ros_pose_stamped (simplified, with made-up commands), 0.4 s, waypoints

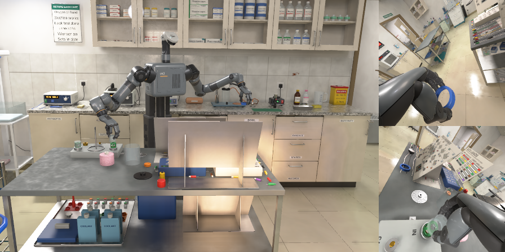R 390 -526 129, -2 2 -100, 88 48 -1, 34, tips 17 20 123, 26 71 125, 6 70 124, -14 43 56. L 270 598 237, -1 0 -100, -99 -16 1, 50, tips 15 -13 123, 27 -79 124, 6 -79 124, -14 -43 56. Base. Camera 2237 -1050 656, -84 49 -24, 50 87 2
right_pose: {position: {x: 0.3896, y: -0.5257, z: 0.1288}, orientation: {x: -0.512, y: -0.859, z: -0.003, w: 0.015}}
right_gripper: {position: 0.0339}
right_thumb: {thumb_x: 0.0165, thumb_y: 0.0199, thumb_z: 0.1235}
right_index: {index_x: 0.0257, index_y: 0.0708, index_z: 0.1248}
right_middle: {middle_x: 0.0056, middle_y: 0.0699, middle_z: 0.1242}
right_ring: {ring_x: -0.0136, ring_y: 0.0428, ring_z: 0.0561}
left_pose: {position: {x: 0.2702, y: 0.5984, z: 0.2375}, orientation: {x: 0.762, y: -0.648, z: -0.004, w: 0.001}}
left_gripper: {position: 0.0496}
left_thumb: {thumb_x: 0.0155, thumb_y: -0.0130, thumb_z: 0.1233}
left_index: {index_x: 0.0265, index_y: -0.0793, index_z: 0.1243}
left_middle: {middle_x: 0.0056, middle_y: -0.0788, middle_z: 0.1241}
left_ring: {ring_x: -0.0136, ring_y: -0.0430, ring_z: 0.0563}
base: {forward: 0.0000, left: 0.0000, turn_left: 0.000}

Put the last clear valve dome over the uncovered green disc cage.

right_pose: {position: {x: 0.3891, y: -0.5229, z: 0.1122}, orientation: {x: -0.512, y: -0.859, z: -0.003, w: 0.015}}
right_gripper: {position: 0.0200}
right_thumb: {thumb_x: 0.0183, thumb_y: 0.0339, thumb_z: 0.1207}
right_index: {index_x: 0.0247, index_y: 0.0630, index_z: 0.1230}
right_middle: {middle_x: 0.0056, middle_y: 0.0641, middle_z: 0.1223}
right_ring: {ring_x: -0.0134, ring_y: 0.0424, ring_z: 0.0564}
left_pose: {position: {x: 0.2705, y: 0.5979, z: 0.2378}, orientation: {x: 0.761, y: -0.649, z: -0.004, w: 0.001}}
left_gripper: {position: 0.0346}
left_thumb: {thumb_x: 0.0177, thumb_y: -0.0300, thumb_z: 0.1213}
left_index: {index_x: 0.0275, index_y: -0.0716, index_z: 0.1238}
left_middle: {middle_x: 0.0056, middle_y: -0.0702, middle_z: 0.1223}
left_ring: {ring_x: -0.0135, ring_y: -0.0430, ring_z: 0.0562}
base: {forward: 0.0001, left: 0.0000, turn_left: 0.000}
